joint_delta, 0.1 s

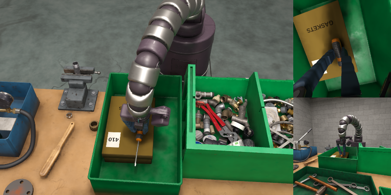R joints 0 21 11 10 -14 30 -11, 571 -169 102, -27 3 -96, 11 99 0, 27. Torso joints 114. Camera 1275 -99 1127, -65 -5 -76, -7 100 -1

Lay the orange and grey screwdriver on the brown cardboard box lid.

R501501499499501500493473
